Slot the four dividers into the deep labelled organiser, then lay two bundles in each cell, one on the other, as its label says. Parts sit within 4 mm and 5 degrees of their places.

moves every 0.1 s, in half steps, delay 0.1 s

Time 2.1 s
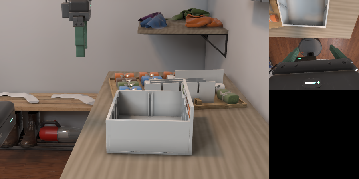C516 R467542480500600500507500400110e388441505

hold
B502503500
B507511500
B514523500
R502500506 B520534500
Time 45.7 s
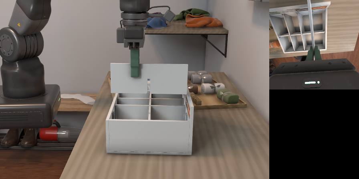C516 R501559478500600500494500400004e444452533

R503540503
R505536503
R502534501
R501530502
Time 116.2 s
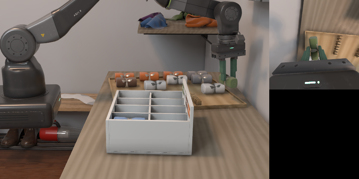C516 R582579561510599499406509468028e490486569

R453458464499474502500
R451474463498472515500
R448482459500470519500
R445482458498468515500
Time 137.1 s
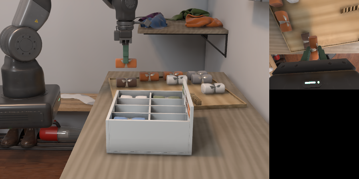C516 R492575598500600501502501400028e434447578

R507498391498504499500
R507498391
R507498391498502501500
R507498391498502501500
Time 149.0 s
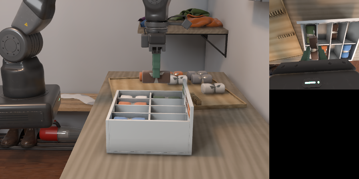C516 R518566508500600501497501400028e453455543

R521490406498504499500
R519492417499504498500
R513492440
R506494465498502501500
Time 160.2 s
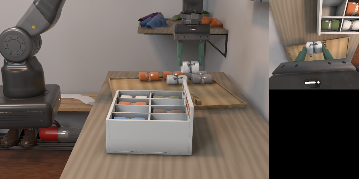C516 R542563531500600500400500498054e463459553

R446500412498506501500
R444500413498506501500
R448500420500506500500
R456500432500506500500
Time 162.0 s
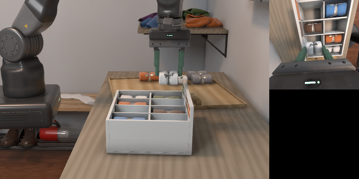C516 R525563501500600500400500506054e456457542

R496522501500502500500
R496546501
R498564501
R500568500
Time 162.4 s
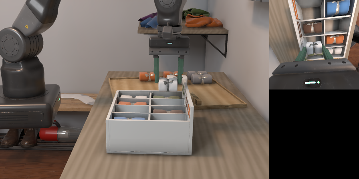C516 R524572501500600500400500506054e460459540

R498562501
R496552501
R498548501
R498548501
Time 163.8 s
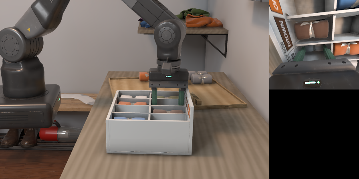C516 R524592501500600500400500506063e470468537

R498442501
R499416502
R501406510500500500533
R511420536500498500500
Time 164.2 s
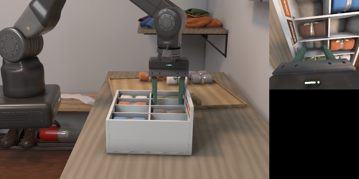C516 R525578501500600500400500506063e462461540

R520444567500496500500
R527472590500494500500
R530490599500494500500
R531500601500496500500
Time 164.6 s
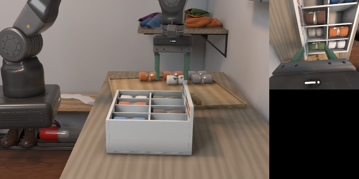C516 R530568517500600500400500503093e460458549

R530502599500496500500
R530508599502494499500
R530512599502494499500
R532516599500494500500
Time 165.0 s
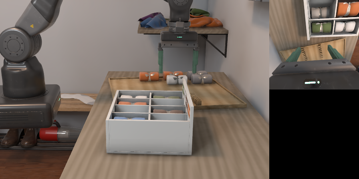C516 R537570539500600500400500499096e463459559

R532516599499494498500
R530516598501494498500
R530516598502496499500
R530518598500496500500
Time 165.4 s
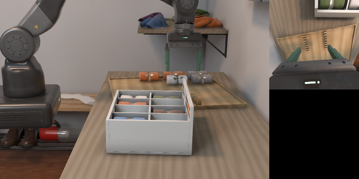C516 R544574561500600500400500495096e468463569

R530518598500494500500
R532516597502494499500
R532516597502494499500
R532516597
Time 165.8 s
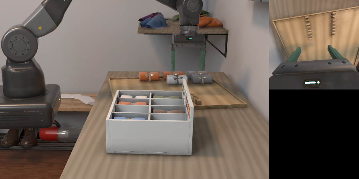C516 R551578582500600500400500491096e474470580

R532516597502496499500
R530516598502494499500
R530516598499494498500
R530516598499494498500
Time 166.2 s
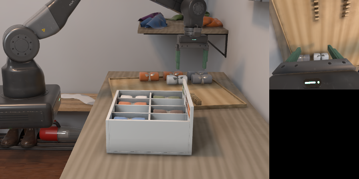C516 R558582604500600500401500487096e479479592

R532516597502494499500
R531516595502494499500
R530518593
R529516587502496499500
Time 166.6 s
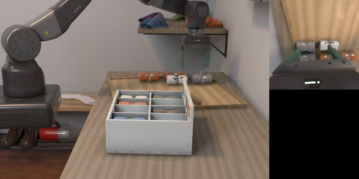C516 R565586626500600499401500483096e484492603

R523512577502494499500
R516508554
R510504533
R505500515
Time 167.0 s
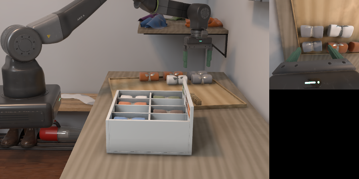C516 R570589641500600500402500481096e487503610

hold
R500498500
hold
hold
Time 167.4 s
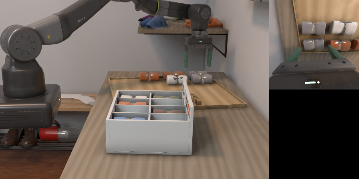C516 R570589643500600500402500481096e487504611

hold
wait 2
R498496494
hold
hold
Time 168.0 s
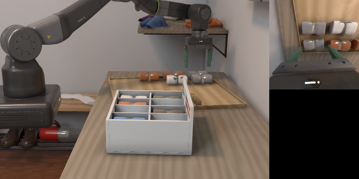C516 R570589642500600500402500481096e487504611

hold
R499518496500496500500
R498536494
R499536496500498500500
R498526499500498500460
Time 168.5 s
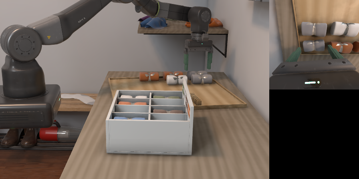C516 R570594642500600500402500479096e488506611

R498514499500498500460
R497504497500500500460
hold
R499498498500500500460
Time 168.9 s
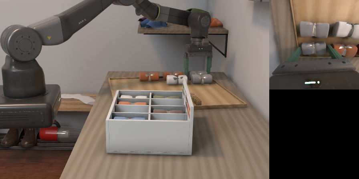C516 R570597642500600500402500478083e488507611

R499498498500500500490
R498500499500500500490
R498500499500500500490
R498502499500500500490
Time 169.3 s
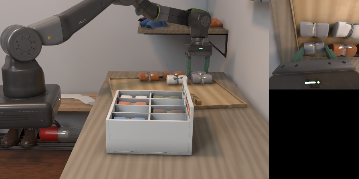C516 R570596642500600500402500478067e488507611

R498502499500500500490
R498502499500500500490
R498500499500500500490
R498500499500500500490
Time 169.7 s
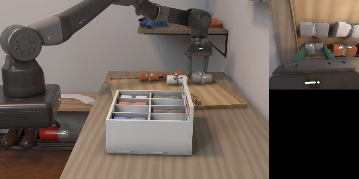C516 R570597642500600500402500478060e488508611

R498500499500500500490
R498500499502500499490
R498500499502500499490
hold
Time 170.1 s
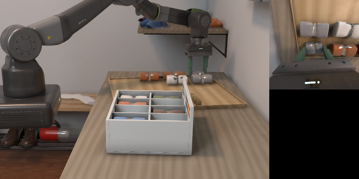C516 R570597642500600500402500478057e488507611

R499496498
R498472499500500500490
R497440497
R496410493
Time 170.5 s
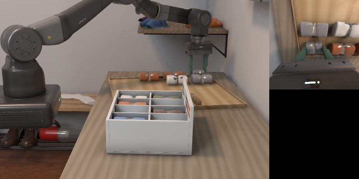C516 R570591642500600500402500478055e487504611

R491404484
R477426453500502500500
R463458421500504500500
R454480403500506500500
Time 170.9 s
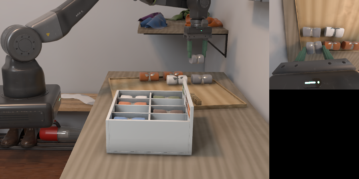C516 R566575632500600500402500479055e481489604

R451492400500506500500
R451496400500506500500
R451498400498506501500
R453498399498504501500
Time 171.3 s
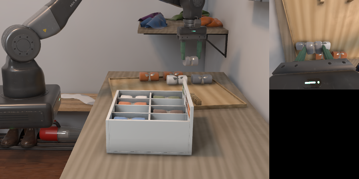C516 R556575610500600500401500484055e474474592

R453496399500504500500
R451496400500506500500
R451496400498506501500
R453498401498504501500
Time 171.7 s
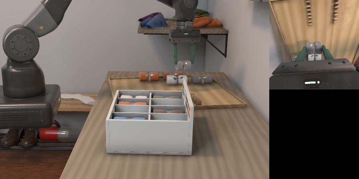C516 R545574588501600500401501488055e468465581

R453498401500504500500
R451496402500506500500
R451496402500506500500
R451498402499506502500
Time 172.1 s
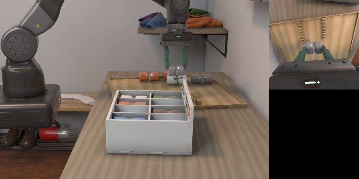C516 R535574566501600501400501491055e461459570

R451498400499506502500
R451498400
R451498402500504500500
R451496402498506501500
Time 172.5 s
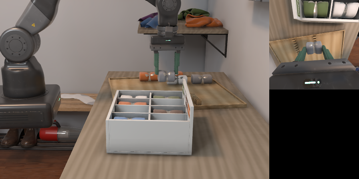C516 R525574544500600501400500495055e456455560

R451498402498506501500
R453498401500506500500
R451498402500506500500
R451496402498504501500
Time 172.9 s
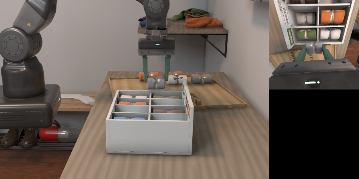C516 R515574522500600501400500500055e452453550

R451496402498504501500
R451498402498506501500
R452498404498506501500
R456498411498504501500
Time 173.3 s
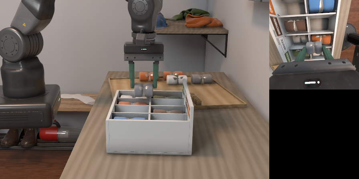C516 R505573500500600501400500504055e449453541

R460498422498504501500
R470498444
R483498465
R491498484500502500500
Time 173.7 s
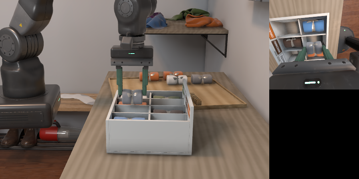C516 R498573487500600500400500505055e447454535

R494498495
hold
hold
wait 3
R500500506
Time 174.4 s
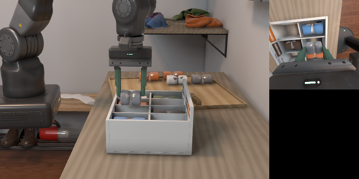C516 R498573486500600500400500506055e447454534

hold
hold
hold
R498518501
R498540499
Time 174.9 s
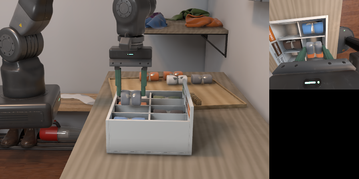C516 R498574487500600500400500506055e448454534

R498550499
R498550501
R499552502
R499550502
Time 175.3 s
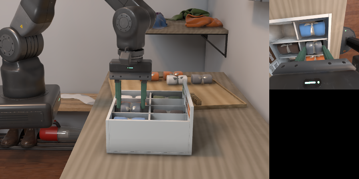C516 R498585486500600500400500506055e455459530

R499540502
R499528502499500498510
R499516502499500498509
R498504501
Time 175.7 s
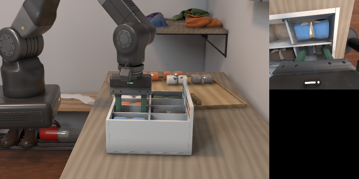C516 R498594486500600500400500506055e458462528

hold
hold
hold
hold
hold
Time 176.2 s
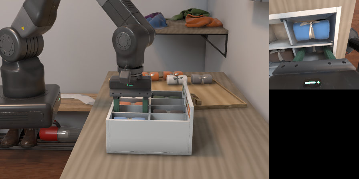C516 R498594486500600500400500506064e458462528

R499470502
R499440502
R501414510
R505408522500498500532
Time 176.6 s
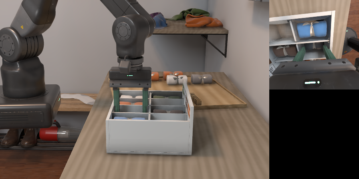C516 R498583487501600500400501506064e452457532

R514436554
R525474589501498502500
R530500606501496502500
R530508606
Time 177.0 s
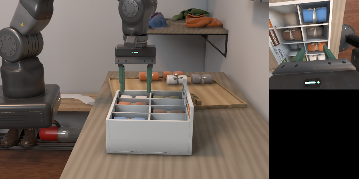C516 R503574504500600500400500504084e448452542

R528510606500498500500
R528510606500496500500
R530510606
R530510606501498498500
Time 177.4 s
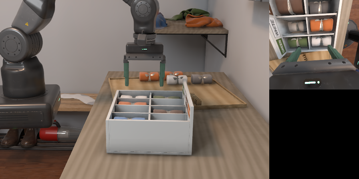C516 R510577527499600499400499502096e450452553

R530510606501496498500
R530510604502496499500
R530512604
R530510606502498499500
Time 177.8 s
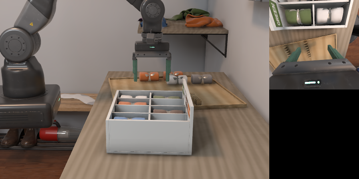C516 R516579550500600499400500500096e454454563

R530510606502496499500
R530510604
R530510604500496500500
R530510606
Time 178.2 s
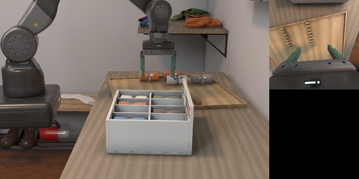C516 R523582573500600499400500497096e458457574

R530510604502498499500
R529510602502496499500
R530510604
R530510604502496499500
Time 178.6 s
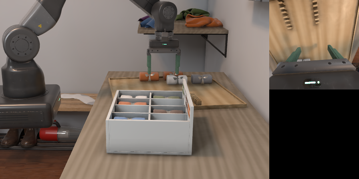C516 R530584597499600499400499495096e463463586

R530508604
R529508602501498498500
R530510604501498498500
R529510602500496500500
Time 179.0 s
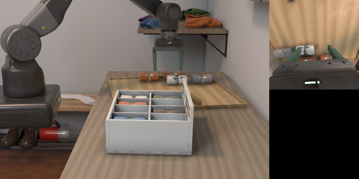C516 R536587620500600500400500493096e467471598

R529508594
R525508582502498499500
R516504560502498499500
R509502537
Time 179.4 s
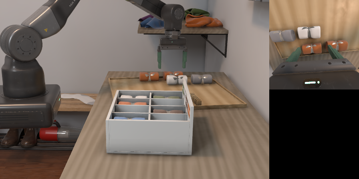C516 R542589638500600499400500491096e470480608

R505500515
R501500504
hold
hold
hold
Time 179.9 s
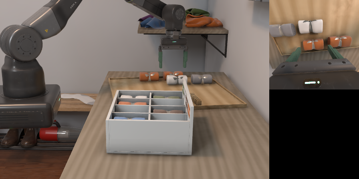C516 R543589641500600500400500491096e471481609

hold
R499496496
R498496494
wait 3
R501516498500498500500
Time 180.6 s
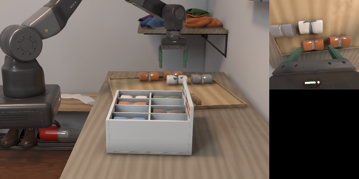C516 R543589640500600500400500491096e471481609

R504534499
R502536499
R499526498502500499460
R497514497502500499460
